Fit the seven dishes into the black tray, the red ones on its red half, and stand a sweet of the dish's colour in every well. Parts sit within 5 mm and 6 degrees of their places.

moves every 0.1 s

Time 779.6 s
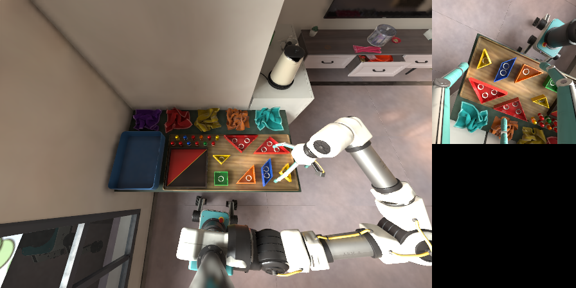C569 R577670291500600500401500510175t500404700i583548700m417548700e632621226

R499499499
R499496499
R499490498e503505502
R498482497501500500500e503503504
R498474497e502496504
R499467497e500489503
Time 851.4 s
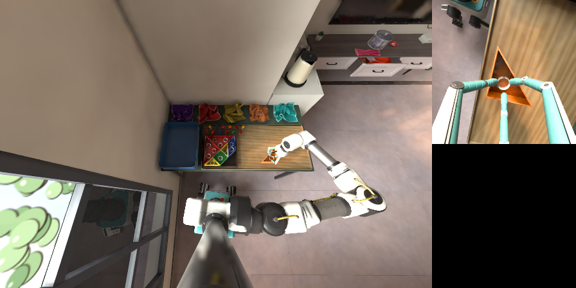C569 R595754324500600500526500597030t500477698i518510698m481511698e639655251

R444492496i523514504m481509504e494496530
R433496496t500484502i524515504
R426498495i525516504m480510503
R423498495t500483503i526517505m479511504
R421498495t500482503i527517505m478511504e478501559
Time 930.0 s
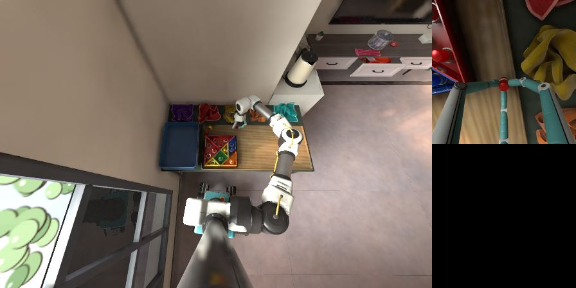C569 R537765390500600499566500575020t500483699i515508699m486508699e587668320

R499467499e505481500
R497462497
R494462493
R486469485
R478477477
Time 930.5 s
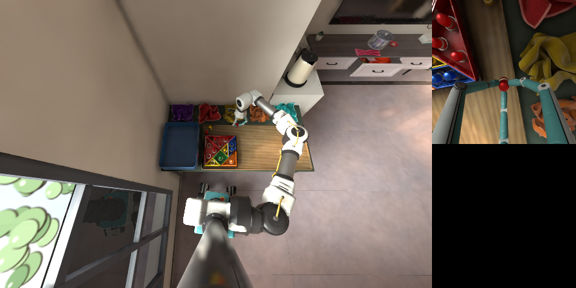C569 R536753389500600500566500575020t500483699i515508699m486508699e589660320

R467486465
R459492456
R450496446
R445498441
R442498437
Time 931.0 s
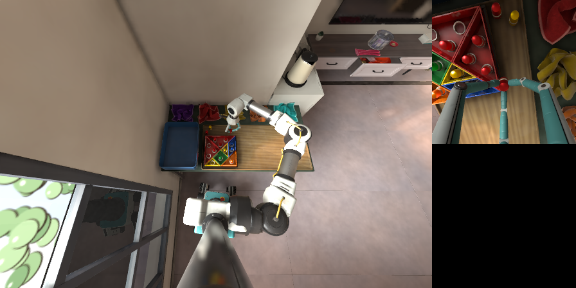C569 R520750373500600500566500575020t500483699i515508699m486508699e590657320

R441498436
R441498436
R441498436
R442500437e470500513
R444502439
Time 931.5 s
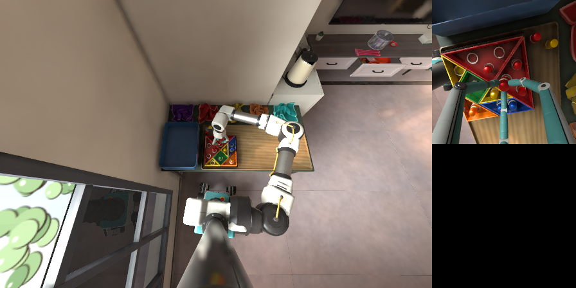C569 R498749348500600500566500575020t500483699i515508699m486508699e581657324

R450506445
R457508453
R468510464
R477509475499500501500
R486506485
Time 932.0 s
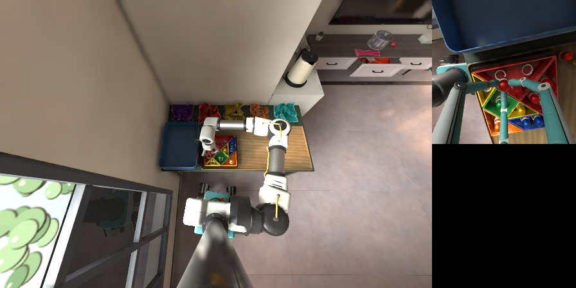C569 R483752331500600500566500575020t500483699i515508699m486508699e570659328

Rm510495497
hold
hold
hold
R500502499501500499500
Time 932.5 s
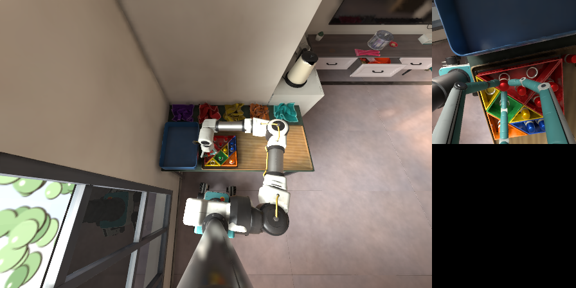C569 R482753329499600499566501575020t500483699i515508699m487508699e568660328

R500505499
R499511499
R499516499
R499518500
R499517499
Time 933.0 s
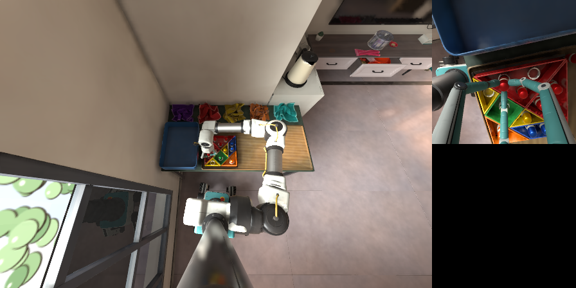C569 R482758329500600500566500575020t500483699i515508699m487508699e568662328

R499514499
R499511499
R499508500
Rt500505499i492496498m507495498
R499502499t500502499i497499499m503498499
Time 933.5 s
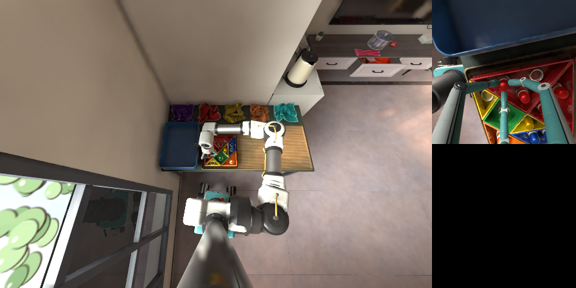C569 R482762329500600500566500575021t500483699i515509699m486508699e567665328

Rt500499500i501500500m499500500
Rt500499500i501500500m499501500
Rt500498500i502501500m499501500
Rt500498500m498501500
hold
Ri501501500m497502500
